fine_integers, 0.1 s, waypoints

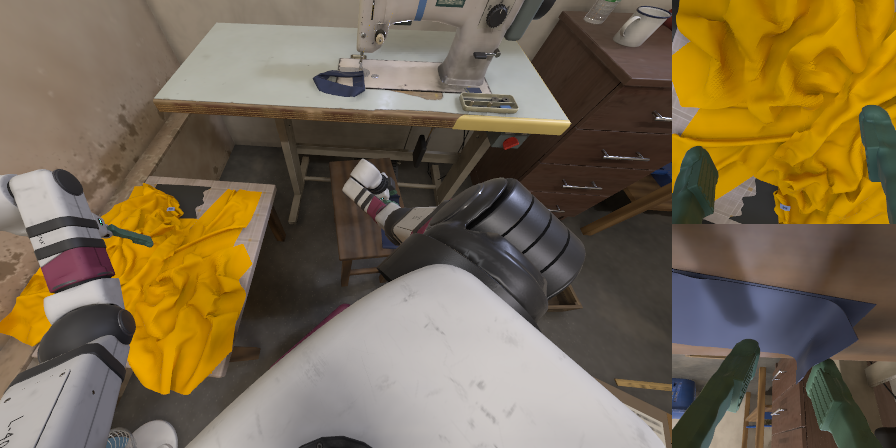R 344 -520 484, -27 -54 -80, 76 -63 17, 36. L 562 212 679, 0 0 -100, 0 100 0, 100. Camera 101 -43 1160, 38 -32 -87, -64 -77 0
34445,-52007,48416,24300,10553,-6789,3611,56179,21216,67924,-17,-31410,-16,10000

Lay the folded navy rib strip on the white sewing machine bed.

34935,-52450,49533,24304,12491,-7025,3611,56187,21178,67989,-16,-31415,-11,10000
